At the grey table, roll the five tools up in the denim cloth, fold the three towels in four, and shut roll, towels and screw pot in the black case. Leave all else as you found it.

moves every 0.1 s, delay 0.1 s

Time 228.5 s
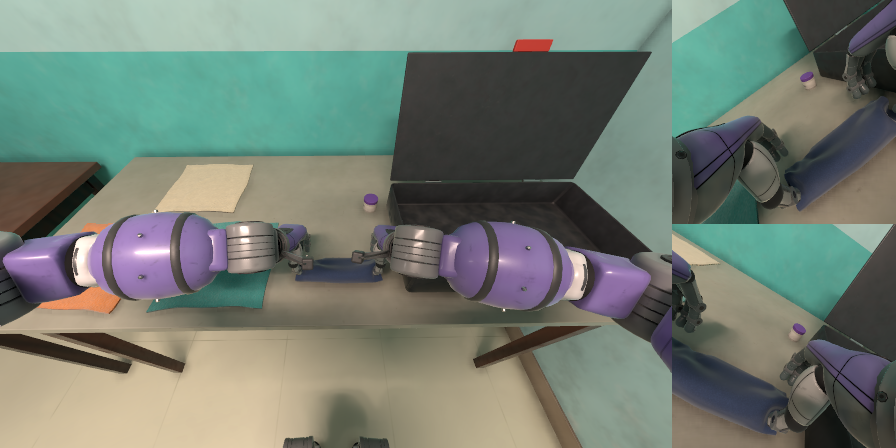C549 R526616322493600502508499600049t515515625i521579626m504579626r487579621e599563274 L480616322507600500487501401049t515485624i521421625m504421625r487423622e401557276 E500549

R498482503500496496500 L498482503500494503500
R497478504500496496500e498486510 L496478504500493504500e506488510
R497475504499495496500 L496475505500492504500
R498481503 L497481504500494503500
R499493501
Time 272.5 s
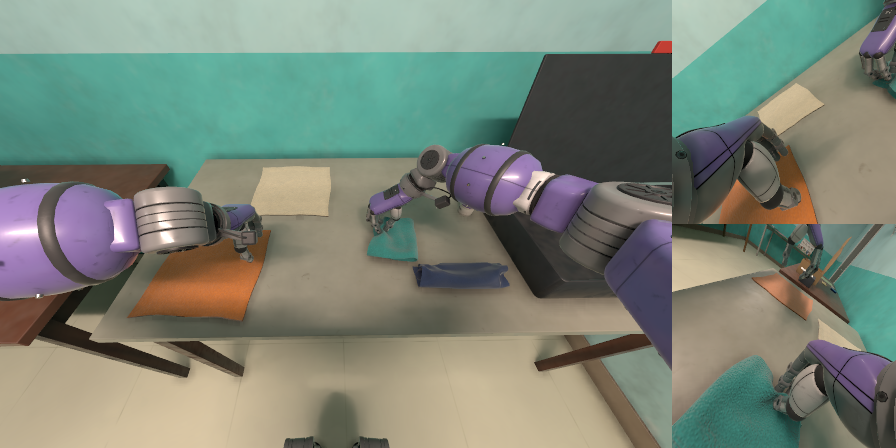C549 R533620350505600500400505503004t515534624i521553626m503554625r487547622e586551290 L456599320500600501500501400050t515485624i521421625m504421625r487420622e387542264 E500549

R502491501
R501494500500501500500t504530487i501482492
Rm501489495
hold
hold
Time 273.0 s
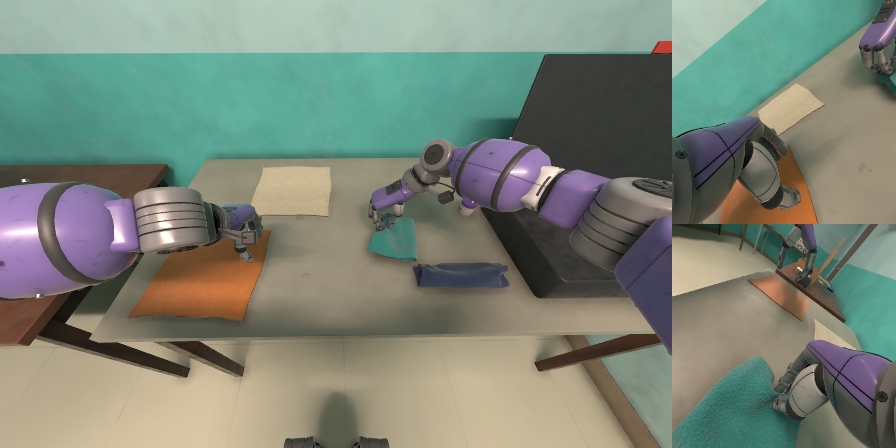C549 R534617350505600500400505505003t516534624i521552626m503553626r487547622e588549289 L456599320500600501500501400050t515485624i521421625m504421625r487420622e387542264 E500549

Ri498482492
hold
Rt503531487
hold
R504497502500503500500
R510493503500506501500m502489495
R514492503500508501500e511493495
R514494503500509501500e511493495
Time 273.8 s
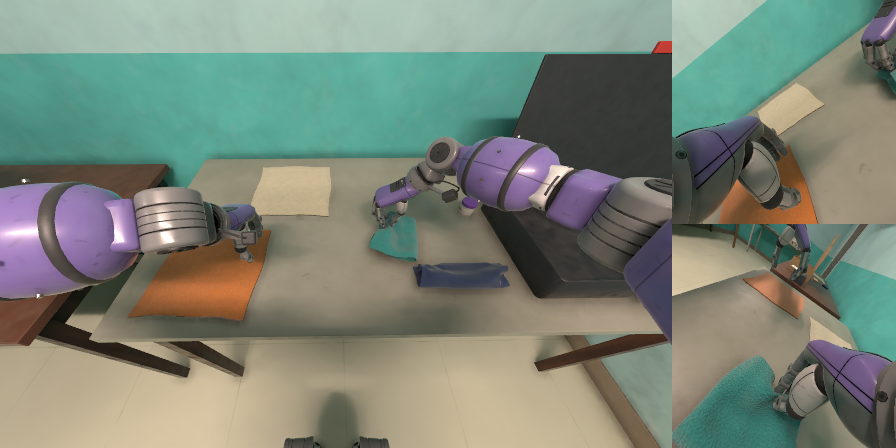C549 R537616351505600500401505511003t515534625i520552626m503553626r487547622e589548289 L456599320500600501500501400050t515485624i521421625m504421625r487420622e387542264 E500549

R513496504500510501500
R512498503500509502500i499482492
R513500503500508502500
R513502502500507502500m501488494
R511503502501507501500i499482492
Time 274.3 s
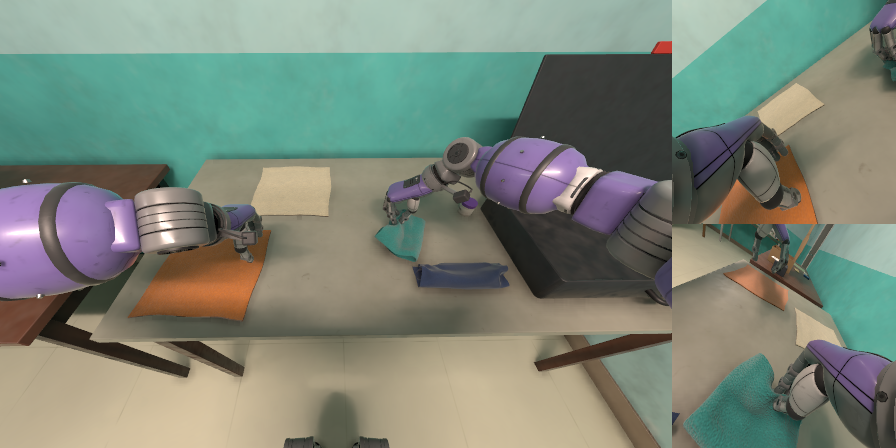C549 R544615353502600499404502527003t515534625i520551626m504553626r487547622e595547285 L456600320500600501500501400050t515485624i521421625m504421625r487420622e387542264 E500549

R508503501501507501500t504532487
R505504500501505501500
R502505500
R499507500500499500500
R498508500500498500500t504532486i498481491
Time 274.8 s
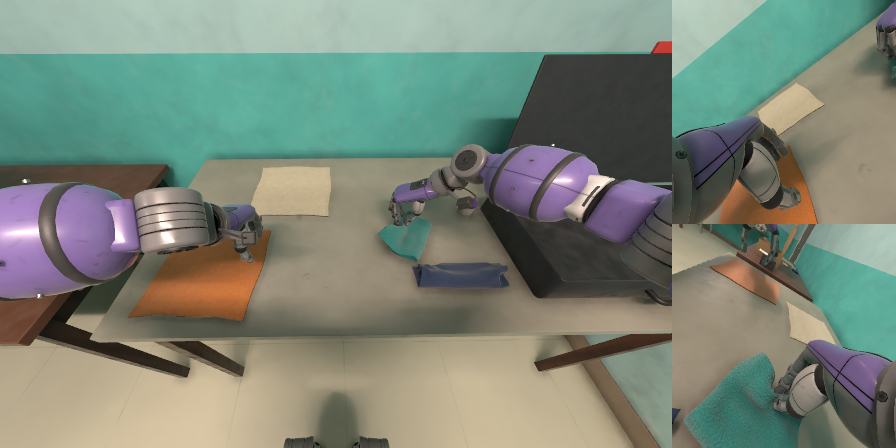C549 R547617353500600500406500535003t514534625i521551626m504553626r487547622e598548283 L456600320500600501500501400050t515485624i521421625m504421625r487420622e387542264 E500549

R497508499500498500500
R496509499500498500500
R495511499i497482492
R493511498500499500500
R494508498500498500500
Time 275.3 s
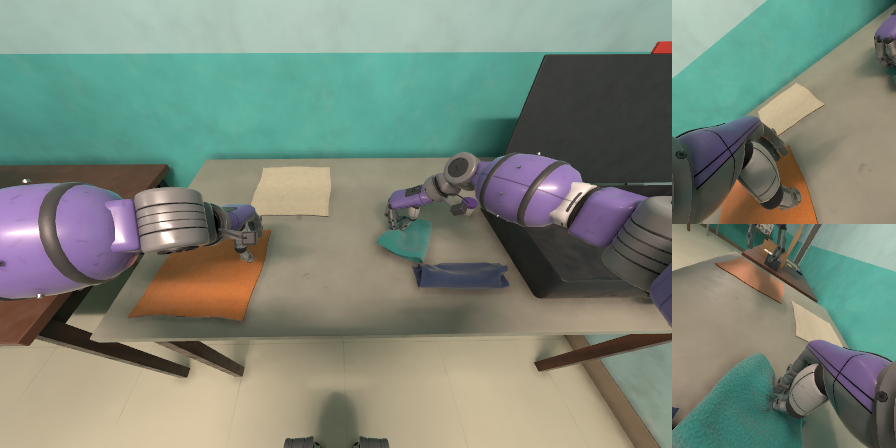C549 R544622353500600500405500532003t515534625i521551626m504553626r487547622e595551284 L456600320500600501500501400050t515485624i521421625m504421625r487420622e387542264 E500549

Rm500488494
hold
Ri499481491
Rt504533486m503488495
R502499500
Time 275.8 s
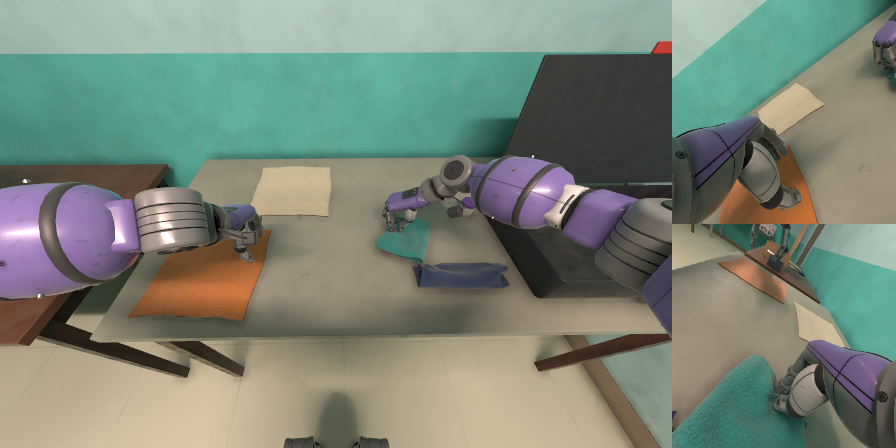C549 R543623352500600500405500530002t514534625i520551626m501552626r487547622e594552284 L456600320500600501500501400050t515485624i521421625m504421625r487420622e387542264 E500549

R506491499
R511481497500499500500e510487497
R511476497500498500500
R508475498500497500500t504533486
R505477498
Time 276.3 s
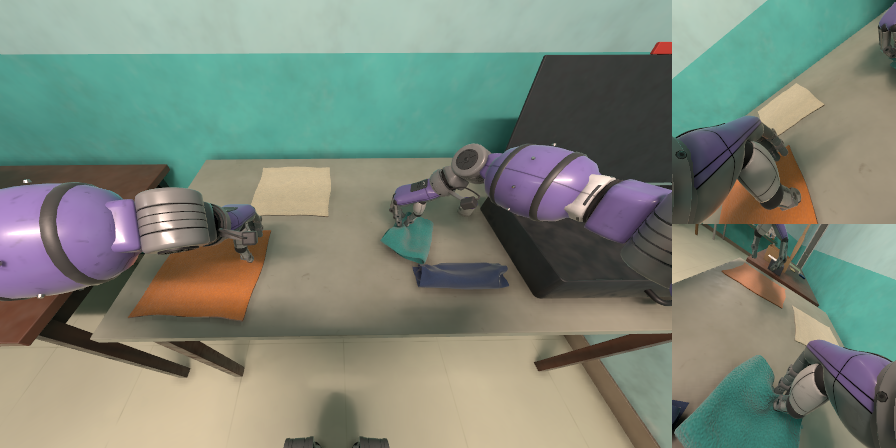C549 R547615351500600500404500528002t514534625i520551626m502551627r487547622e598547283 L456600320500600501500501400050t515485624i521421625m504421625r487420622e387542264 E500549

R504476499499498500500
R502475500500498500500
R500475500500497500500
R499476499499497500500
R497475500499496500500e499487503
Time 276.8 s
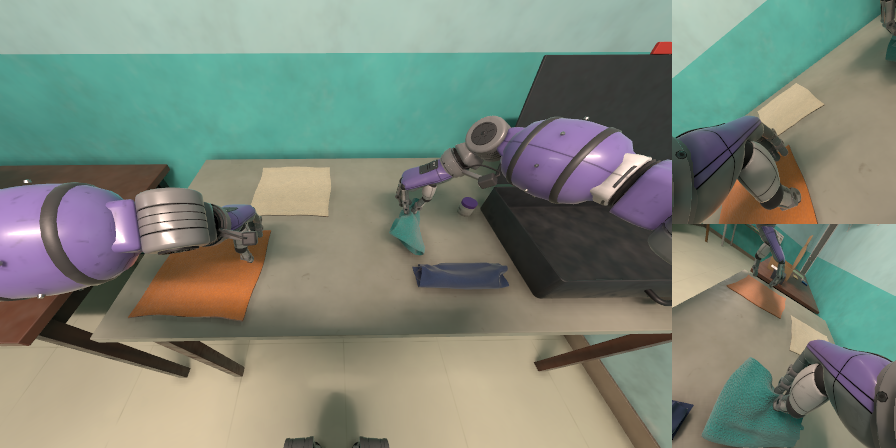C549 R548602351500600500403500524002t515534625i520551626m502551627r487547622e601542282 L456600320500600501500501400050t515485624i521421625m504421625r487420622e387542264 E500549

R492473501500496500500e497486505
R487472501500496500500e495487506
R484473501500495500500e492488508
R482474502500495500500
R481476502500495500500
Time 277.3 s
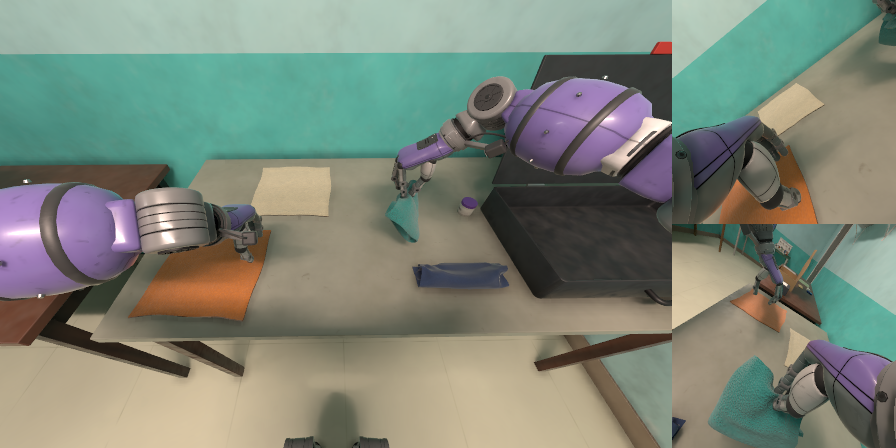C549 R542587351500600500401500515002t515534625i520551626m502551627r487547622e599535284 L456600320500600501500501400050t515485624i521421625m504421625r487420622e387542264 E500549

R480479501499495500500
R480482501500496500500
R479483502500497501500
R478485502500497500500
R476486501500497500500
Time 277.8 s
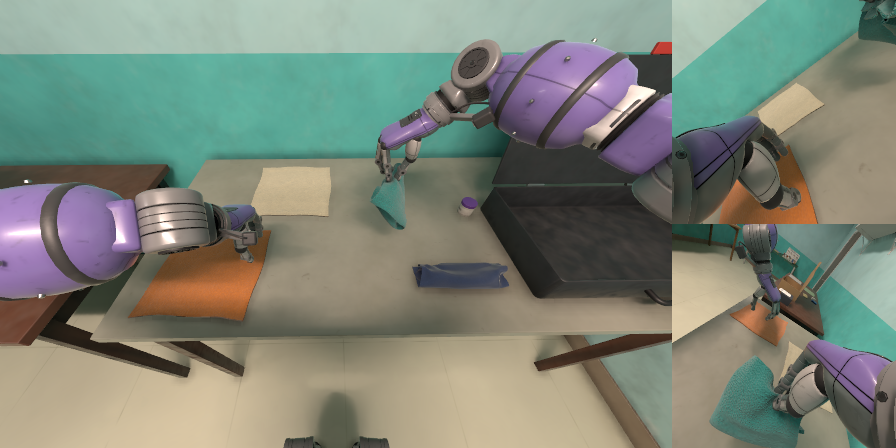C549 R531577352500600500400500508002t515535625i520551626m502551627r487547622e592531289 L456600320500600501500501400050t515485624i521421625m504421625r487420622e387542264 E500549

R474487501500497500500e484491509
R474488501500497500500e483490509
R472489501500497500500
R470490502
R469492502500498500500
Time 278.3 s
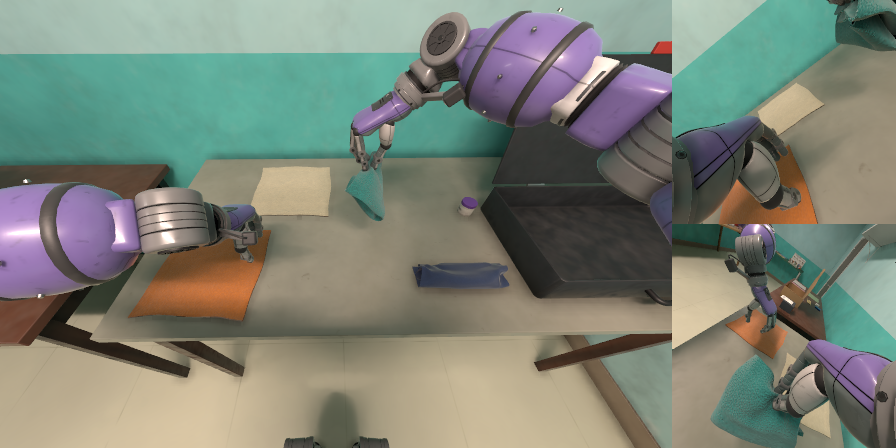C549 R517570353500600500400500503002t516535625i520551626m502551627r487547622e583527295 L456600320500600501500501400050t515485624i521421625m504421625r487420622e387542264 E500549

R472495501500497500500
R482497500
hold
R500500501501500501500
R501500500
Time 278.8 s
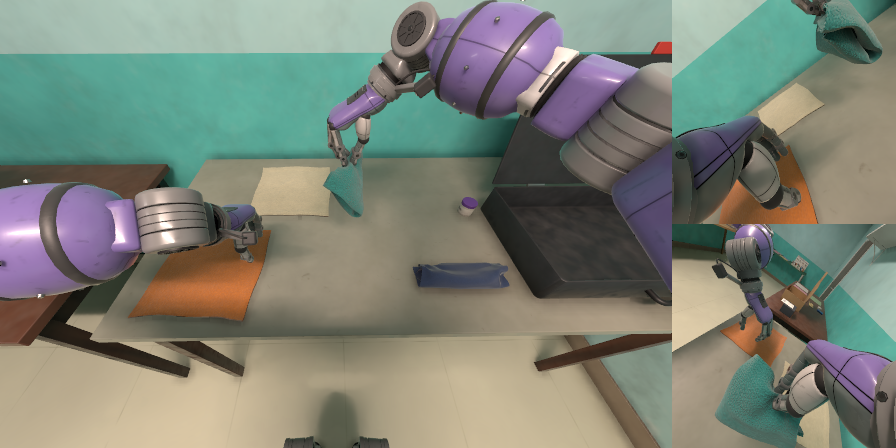C549 R507568353500600500400500500001t516535625i520552626m502551626r487547622e574526298 L456600320500600501500501400050t515485624i521421625m504421625r487420622e387542264 E500549

hold
hold
hold
hold
hold
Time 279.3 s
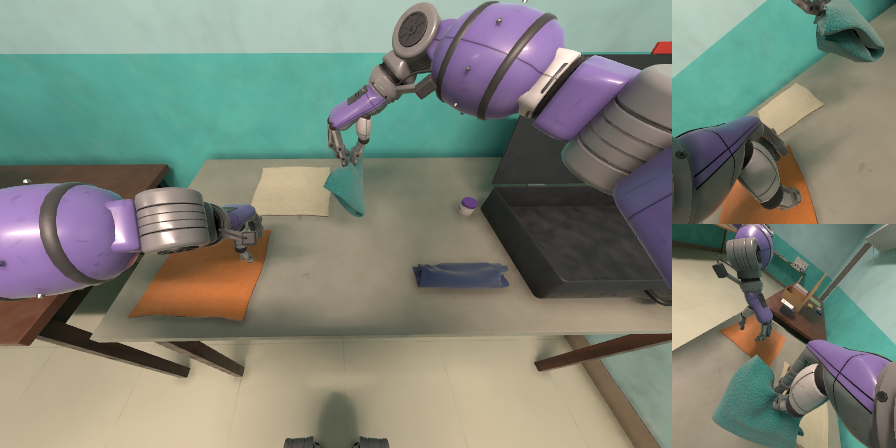C549 R507568353500600500400500500001t516535625i520552626m502551627r487547622e575526298 L456600320500600501500501400050t515485624i521421625m504421625r487420622e387542264 E500549

hold
hold
hold
hold
R516508500
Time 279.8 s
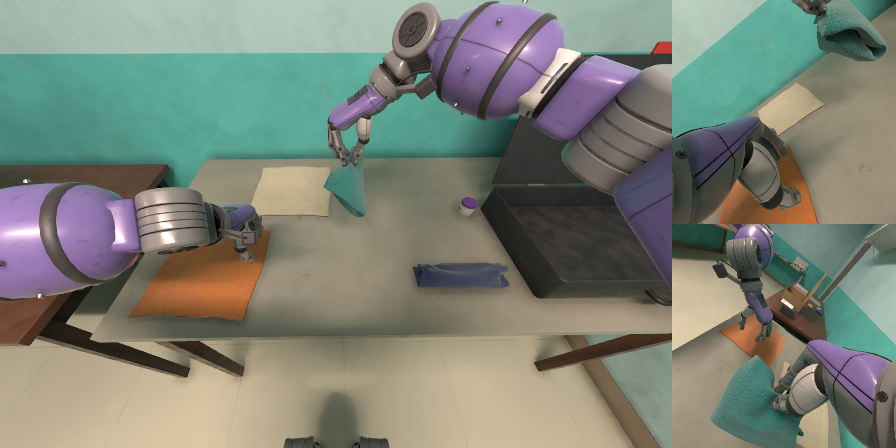C549 R507568353500600500400500500001t516535625i520552626m502551627r487547622e575526298 L456600320500600501500501400050t515485624i521421625m504421625r487420622e387542264 E500549

R531517499e522507492
R537521498e524508491
R536519498
R533519498
R531520498499500500500
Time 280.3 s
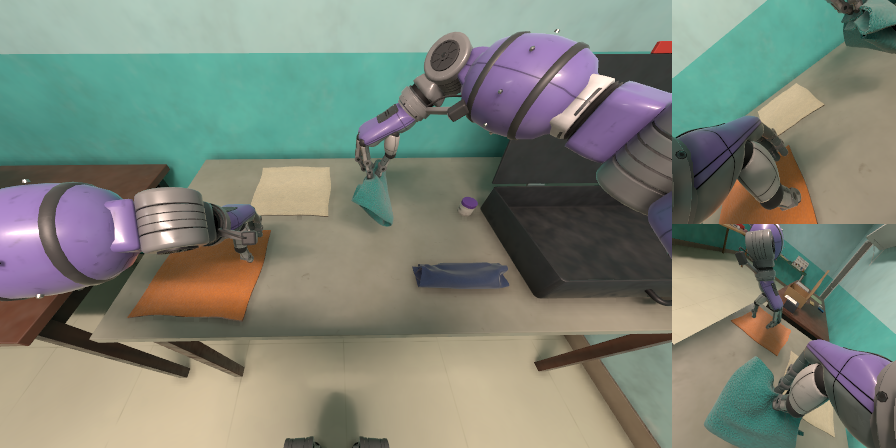C549 R524577353499600500400499500001t516535625i520552626m502551627r487547622e584530294 L456600320500600501500501400050t515485624i521421625m504421625r487420622e387542264 E500549

R530519499
R529519499
R526518499
R525518499e510506492
R524518498e510505492
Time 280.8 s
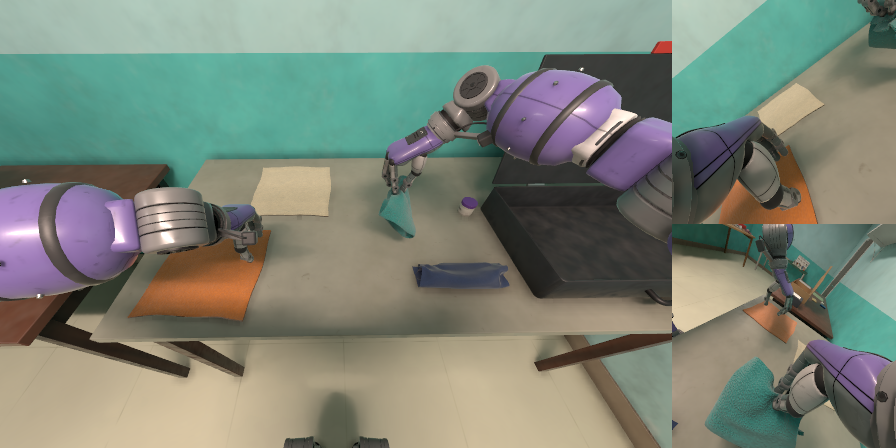C549 R539587352499600500400499500001t516535625i520552626m502551627r487547622e592536289 L456600320500600501500501400050t515485624i521421625m504421625r487420622e387542264 E500549

R524518498e509507493
R523518499e506509494
R522517499e505507495
R517517499e503506497
R511516499500500500500
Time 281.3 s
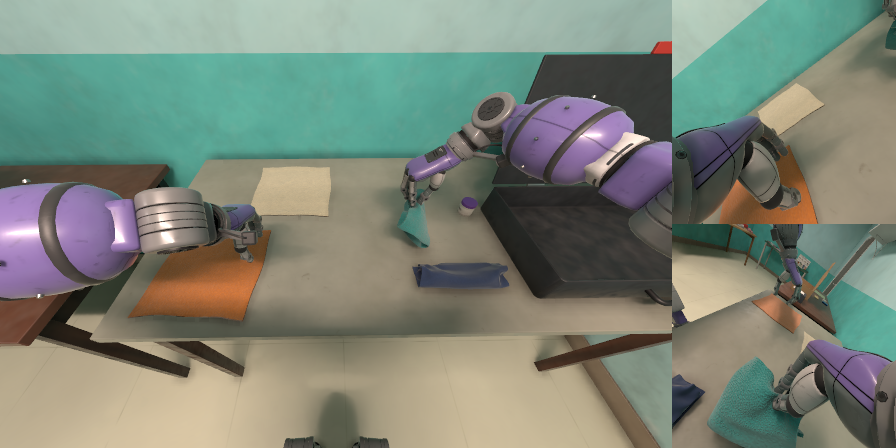C549 R551597351499600500400499500001t516535625i520552626m502551627r487547622e596540286 L456600320500600501500501400050t515485624i521421625m504421625r487420622e387542264 E500549

R503515500
R496515500
R490514500
R487513500
R485513500
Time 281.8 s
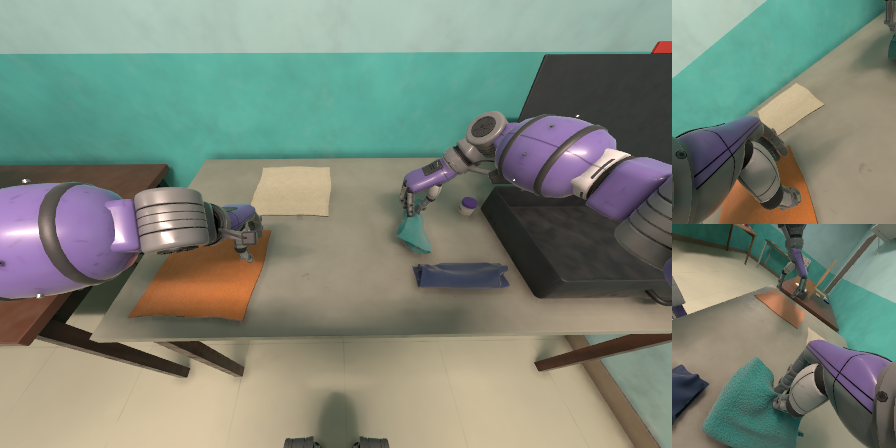C549 R550605351499600500400499500001t516535625i520552626m502551627r487547622e595544286 L456600320500600501500501400050t515485624i521421625m504421625r487420622e387542264 E500549

R484513500
R484512500
R484511500
R485511500
R484511500
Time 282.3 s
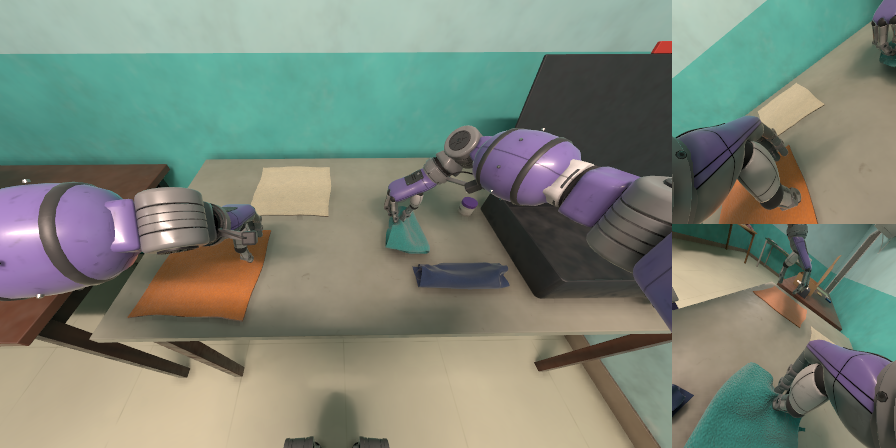C549 R542611351499600500400499500001t516535625i520552626m502551627r487547622e591547288 L456600320500600501500501400050t515485624i521421625m504421625r487420622e387542264 E500549

R485510500e492503504
R485510500e492501504
R487509500
R489510500
R490510500
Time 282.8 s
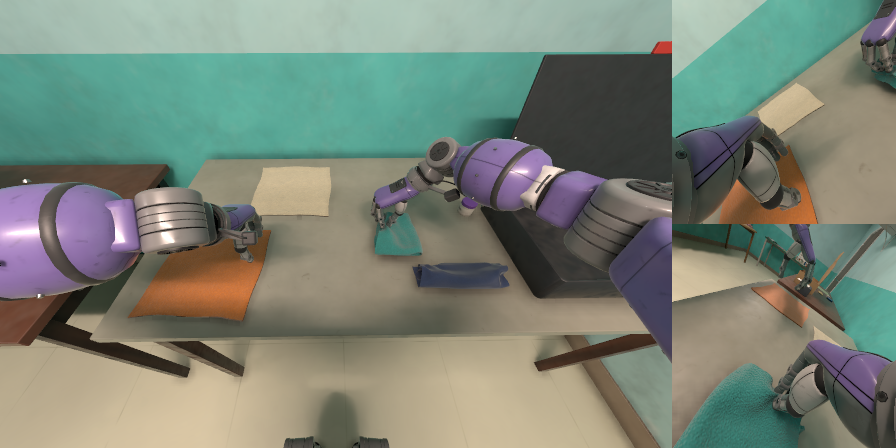C549 R534617351499600500400499500001t516535625i520552626m502551627r487547622e587549290 L456600320500600501500501400050t515485624i521421625m504421625r487420622e387542264 E500549

R491509500
R492508500
R493508500
R494509500
R494508500
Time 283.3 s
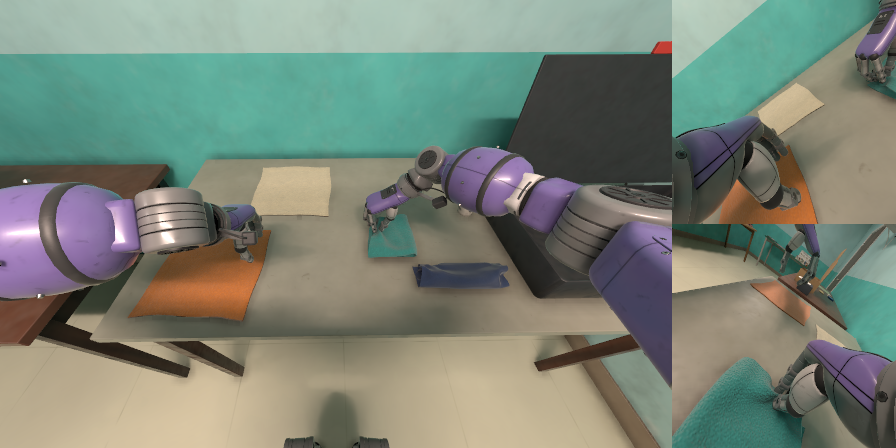C549 R530622351499600500400499500001t516535625i520552626m502551627r487547622e583552291 L456600320500600501500501400050t515485624i521421625m504421625r487420622e387542264 E500549

R497505500
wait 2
Rt503532486
Rt502523491i500488495m502495496r500505500
Rt500505497i501504499m501508498r500513500
Rt499492499i500515500m501515499r500520500
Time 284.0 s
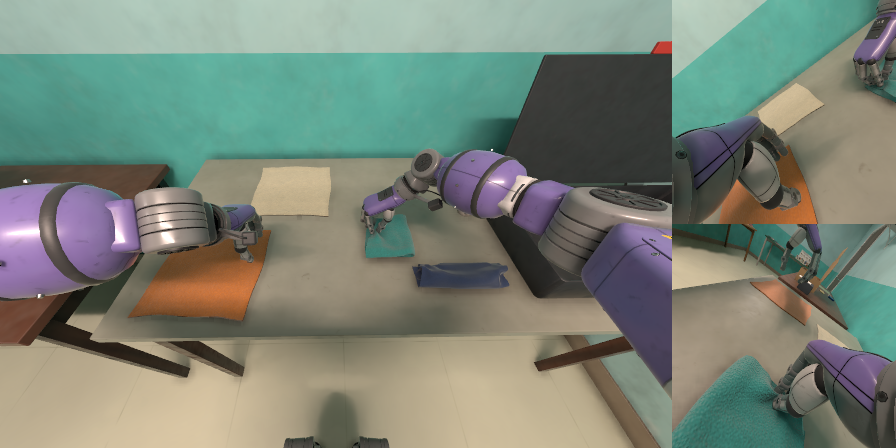C549 R528623351499600500400499500002t516535625i521552626m502551627r487548622e581554291 L456600320500600501500501400050t515485624i521421625m504421625r487420622e387542264 E500549

Rt499490499i499516499m501513499
Rt499489500i498514499m502513500
Rt499491500i499506499m501505500r500504500
Rt499493500i500501500m500501500
Ri501498500
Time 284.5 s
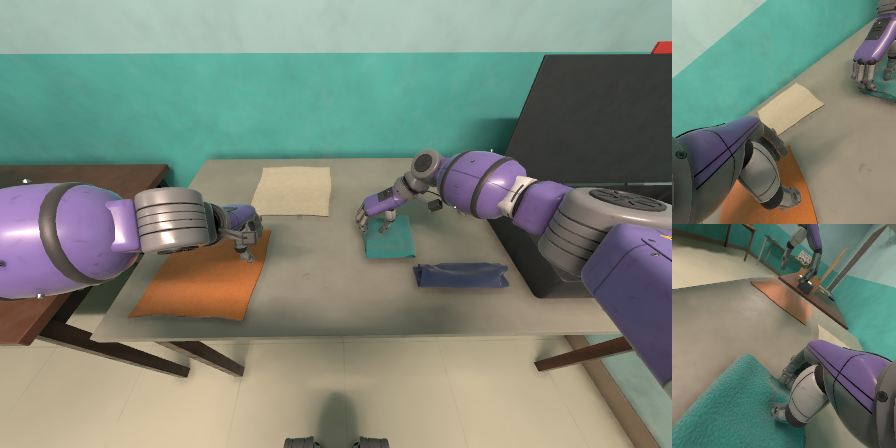C549 R528624351499600500400499500030t515525624i520570625m505570625r487568622e581554291 L456600320500600501500501400050t515485624i521421625m504421625r487420622e387542264 E500549

R500499500
R500498500t500499501i500499500
R500497500
R501497500t501501501
hold
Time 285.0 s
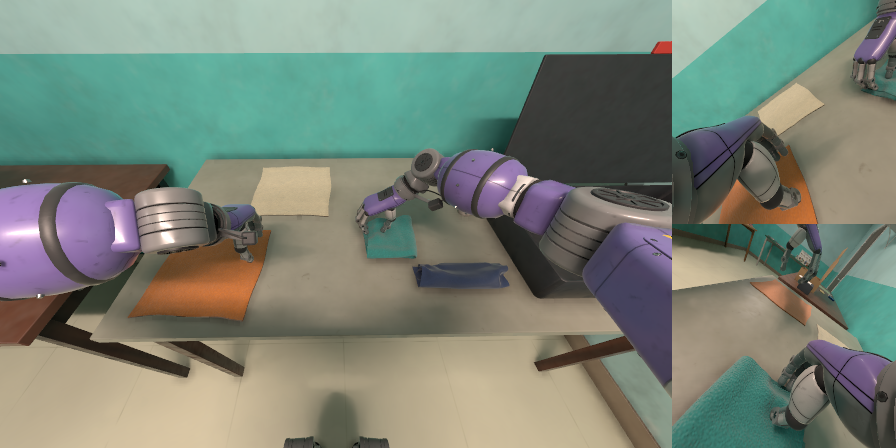C549 R528623351499600500400499500032t514522624i521568625m504568625r487569622e582553291 L456600320500600501500501400050t515485624i521421625m504421625r487420622e387542264 E500549

Rt501502500
hold
Rt500502500
R499499500t500498500i500504500m500504500r500504500
R499495500t500495500i500506500m500506500r500506500
R500491500
R501489500
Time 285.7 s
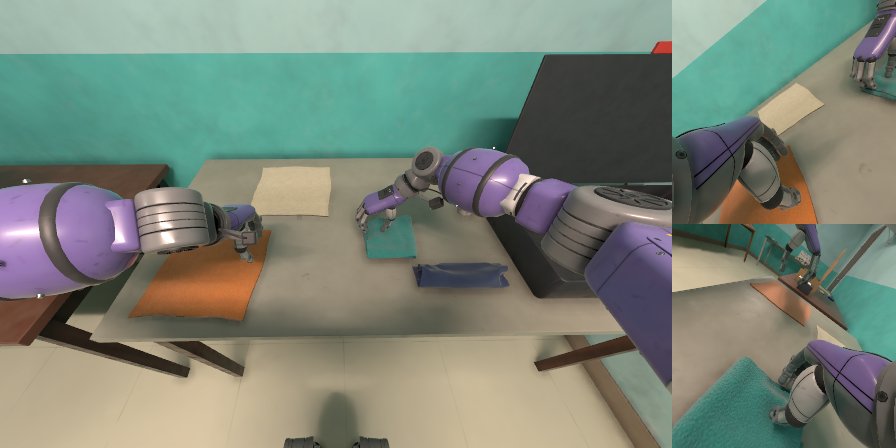C549 R528622351499600500400499500035t515522625i521572625m504572625r487572622e582553291 L456600320500600501500501400050t515485624i521421625m504421625r487420622e387542264 E500549

R500488500500501500500
R499489500500508500500
R500489500500515500500
R500490500500517500500e518488492
R499489500500518501500e516486494
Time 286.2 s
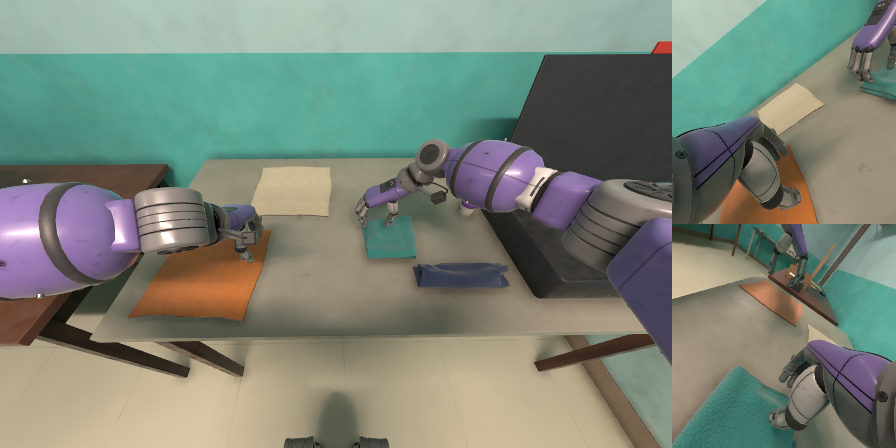C549 R529616351500600500401500511040t515519624i521574625m504574625r487575622e587549289 L456600320500600501500501400050t515485624i521421625m504421625r487420622e387542264 E500549

R499490500500519501500
R499490500500519500500
R499491500500518500500
R498492499500518500500
R498495499500519500500
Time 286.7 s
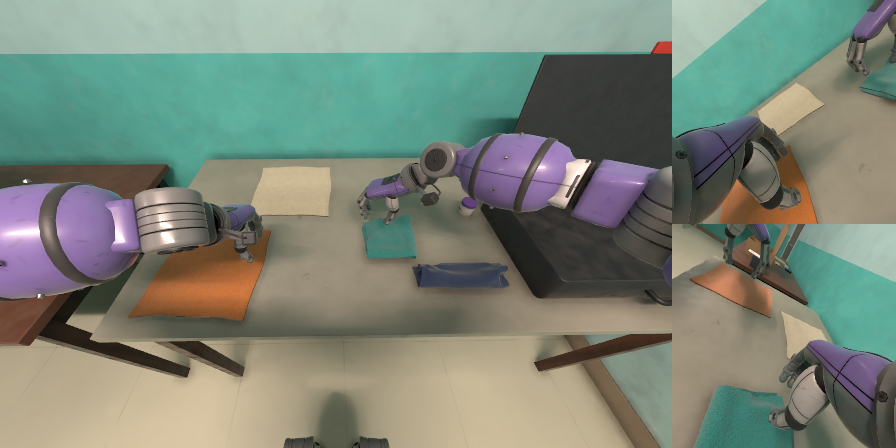C549 R528610351499600500410499544040t515519624i521574625m504574625r487575622e595542287 L456600320500600501500501400050t515485624i521421625m504421625r487420622e387542264 E500549

R498497500500518500500
R498498500500518500500e501487501
R498500500500519500500
R498500500500519501500
R498500499500519501500
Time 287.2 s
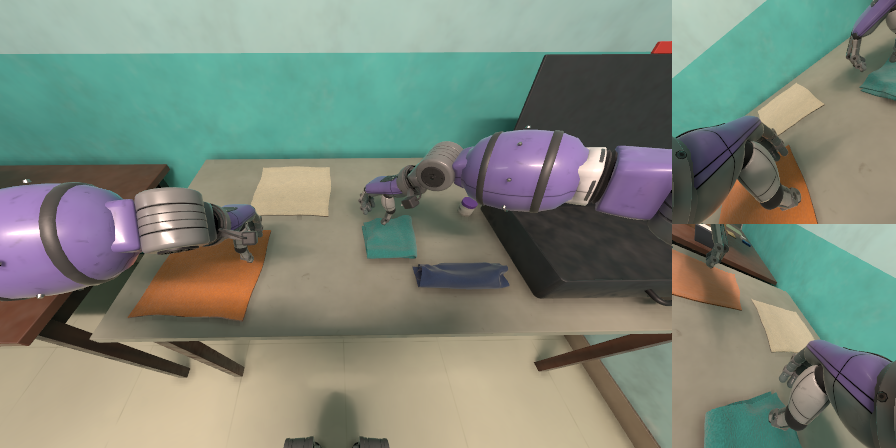C549 R527609351500600501431499572040t515519624i521574625m504574625r487575622e596536286 L456600320500600501500501400050t515485624i521421625m504421625r487420622e387542264 E500549

R498500500500519500500
R498500500500518500500e496502503
R497500500500518500500
R497500500500518500500
R497500500500519500500
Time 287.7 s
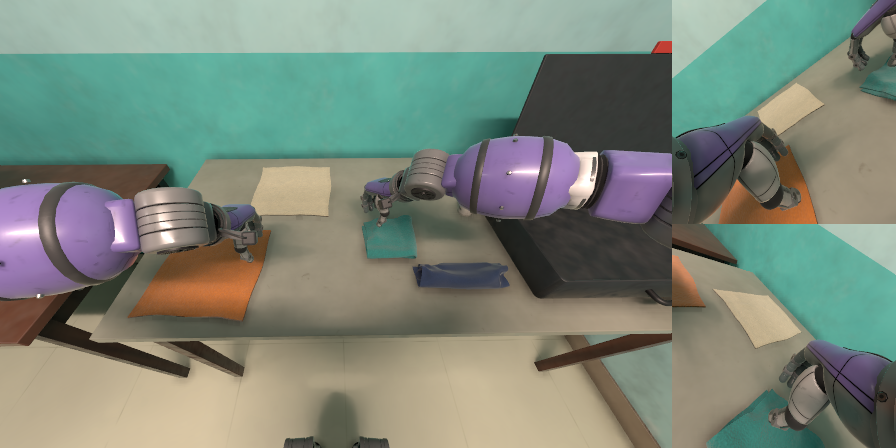C549 R526608351499600501459499591040t515519624i521574625m504574625r487575622e595537287 L456599320500600501500501400050t515485624i521421625m504421625r487420622e387542264 E500549

R497500500500518500500
R498500501500511500500
hold
hold
R500500499500500500500
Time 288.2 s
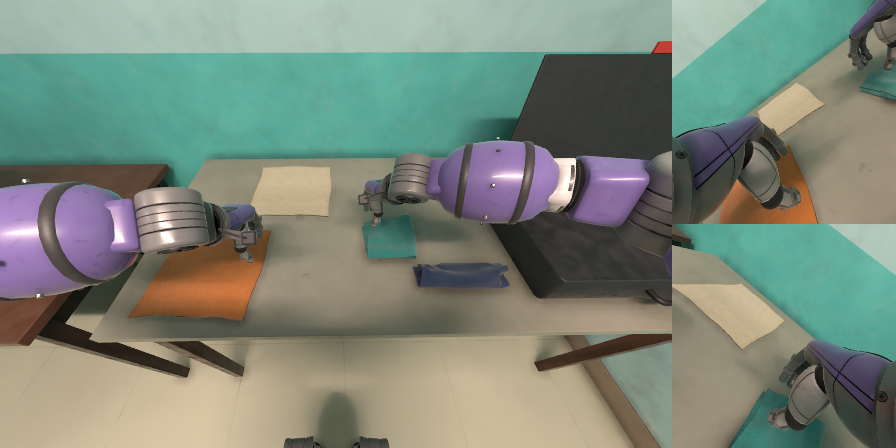C549 R525608351499600501482499598040t515519624i521574625m504574625r487575622e592539289 L456599320500600501500501400050t515485624i521421625m504421625r487420622e387542264 E500549

hold
R500500500
R500502500t500502500i500498500m500498500r500498500
R499513500500504498500t500505499i500499500m500499500
R499524501500508497500t500502500i500499500m500498500
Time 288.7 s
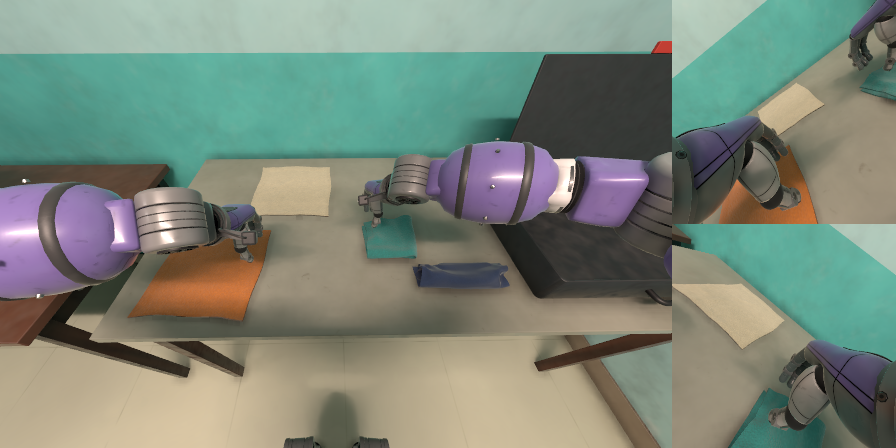C549 R525609351500600501483499599038t515520624i521573625m504573625r487574622e592540289 L456599320500600501500501400050t515485624i521421625m504421625r487420622e387542264 E500549

R499526501500510497500t500504500i500499500e485513506
R499524500501510497500t501507499i500496500m500498500e485511506
R499518500501507497500t500499500i500499500m500500501
R499514500500504498500m500501500
R500510500500502499500i500502500m500501500
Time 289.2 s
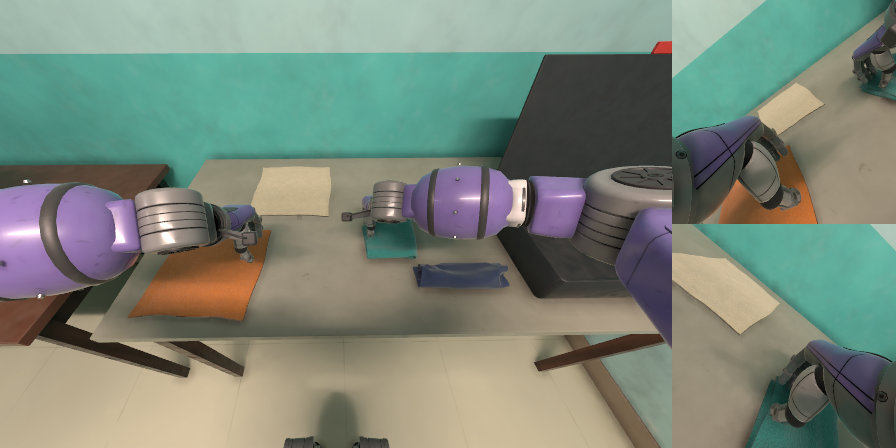C549 R524621351506600501499499600032t515525624i521571625m504572626r487573622e585546291 L456600320500600501500501400050t515485624i521421625m504421625r487420622e387542264 E500549

R501510499
R500508500
R500506500
R500505500
R500504500
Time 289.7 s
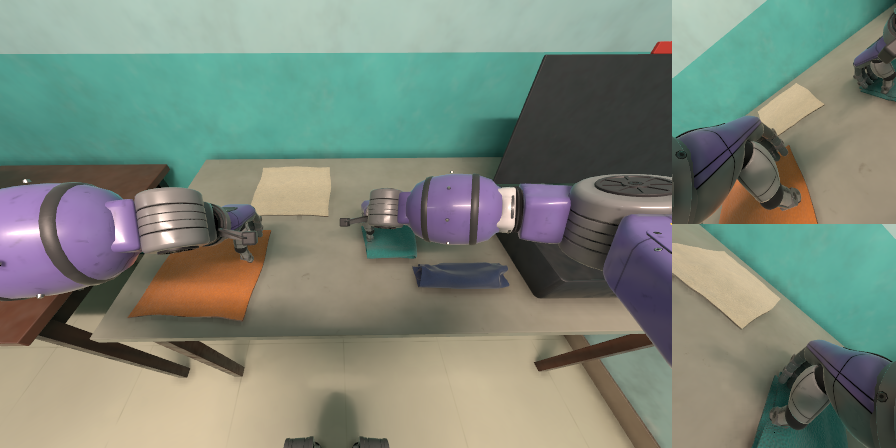C549 R525625351506600501500499600036t515522624i521572625m504572625r487573622e584549292 L456600320500600501500501400050t515485624i521421625m504421625r487420622e387542264 E500549

hold
hold
R500503501t501505500i500496500m500495500r500494500
R500503502
R500503503r500494500
R500503502t500504500i500496500m500495500r500494500
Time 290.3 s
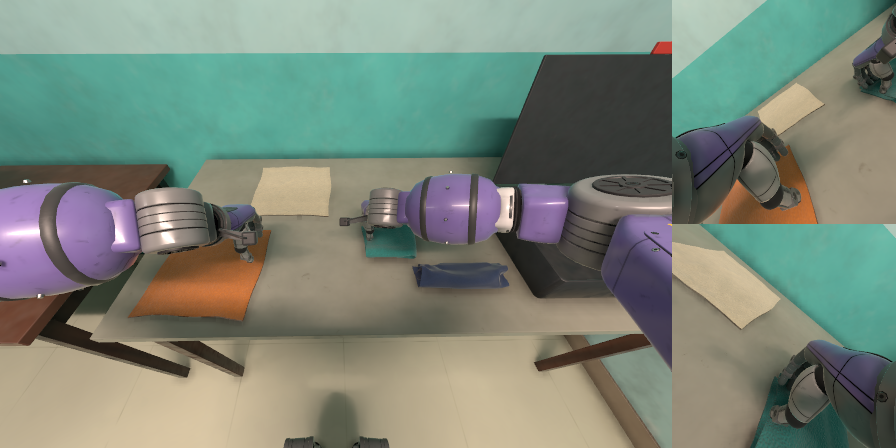C549 R524626352506600501500499600029t515524624i521569625m504568625r487568622e583549292 L456600320500600501500501400050t515485624i521421625m504421625r487420622e387542264 E500549

R500503502t500504500r500494500
R500503503t500505500i500497500m500496500r500494500
R500503503t500505500i500496500m500496500r500494499
R500503503t501505500m500496501r500493499
R500503503t501506500i500497501m500496501r500494500
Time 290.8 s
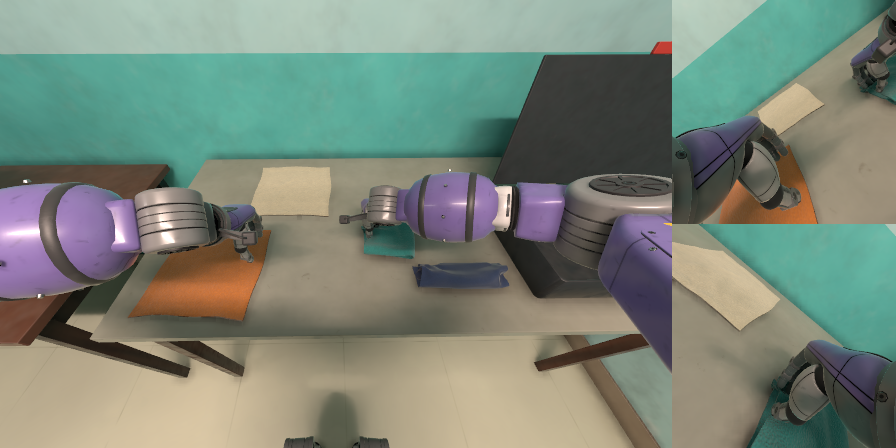C549 R524626354506600501500499600020t514528625i521563625m504562625r487560622e582549292 L456600320500600501500501400050t515485624i521421625m504421625r487420622e387542264 E500549

R500503502t501506499i500497500m500496500r500495500
R500503502t501507500i500496501m500495500r500494500
R501503503t501507500i500495500m500495500r501493499
Ri500495500m500495500r501493499
Rt500502499i500494500m500494500
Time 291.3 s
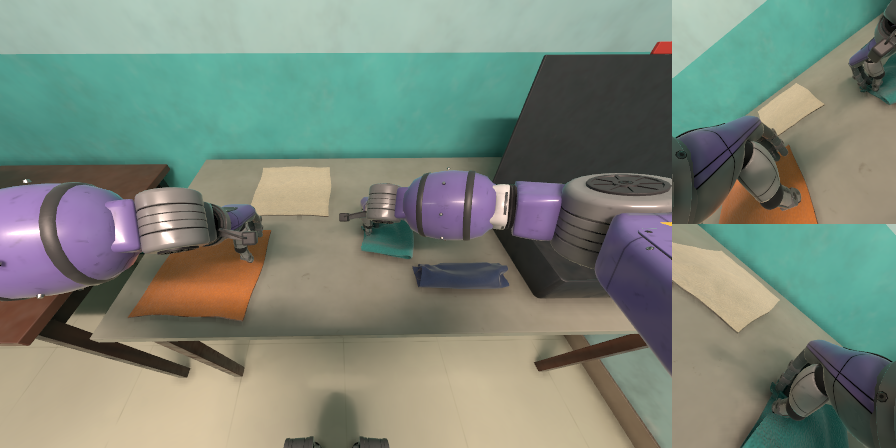C549 R524625355506600501500499600010t515531626i521557626m504555626r487551622e582549293 L456600320500600501500501400050t515485624i521421625m504421625r487420622e387542264 E500549

Ri500494500m500494500
Ri500493499m500494499r500498500
Rt501506499i500493498
Rt502517496i500492497m501496498
Rt503528491i499488494m501493496
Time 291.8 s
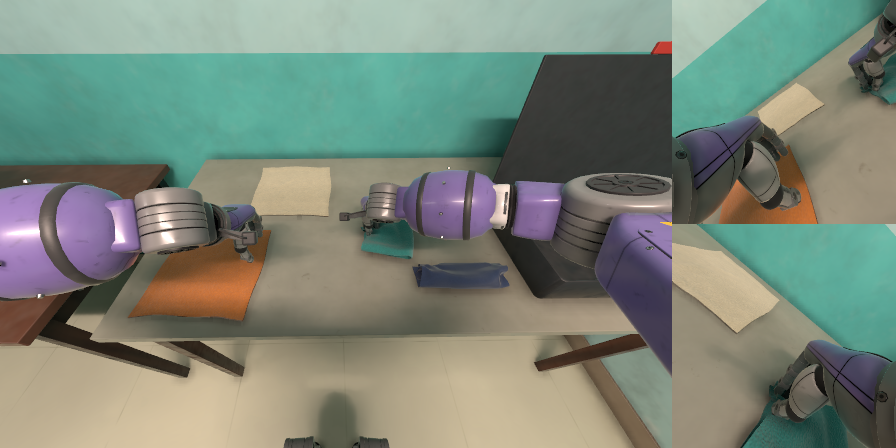C549 R524625355506600501500499600007t514529625i521551626m503551626r488547622e582549292 L456600320500600501500501400050t515485624i521421625m504421625r487420622e387542264 E500549

Rt504535486i498483492m501491495
R500504499
R501502499
R502498499t504533486m501491495
R503494499m501490495
R503491500
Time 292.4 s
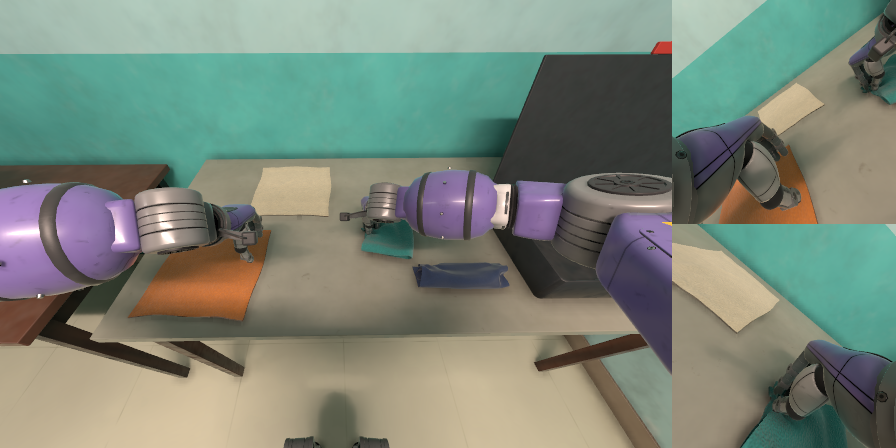C549 R525625355506600501500499600002t515533625i521551626m504551626r488548622e582549292 L456600320500600501500501400050t515485624i521421625m504421625r487420622e387542264 E500549

R503490500
R502490501i498482492
R503490501e504491500
R503490500
R503490500t504532487
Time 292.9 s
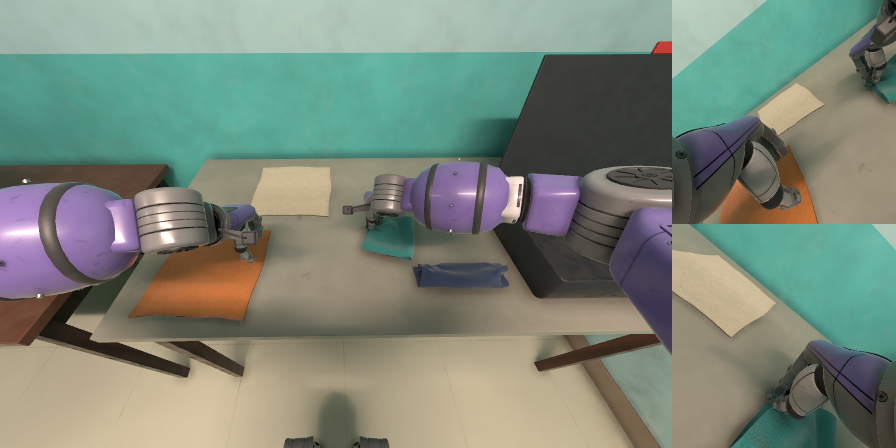C549 R526620355506600501500499600001t514534625i520551626m504551626r488547622e584546292 L456600320500600501500501400050t515485624i521421625m504421625r487420622e387542264 E500549

R503489501
R502491500m501489495
Rt504532486i499481491
R500499500
hold
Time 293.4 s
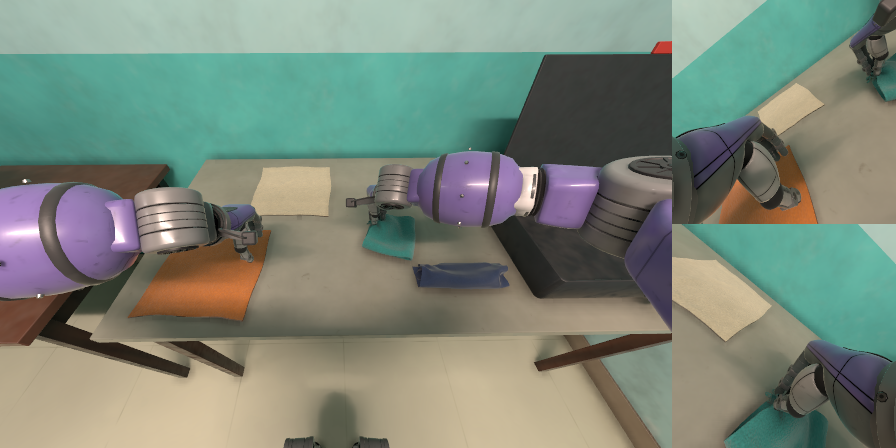C549 R527615355506600501500499600000t514535625i520551626m502550626r488547622e586543292 L456600320500600501500501400050t515485624i521421625m504421625r487420622e387542264 E500549

Rt504532486m503490495
R502498500
R506493500500501500500
R510488500500502500500
R512487500500503500500
R512488500500503500500
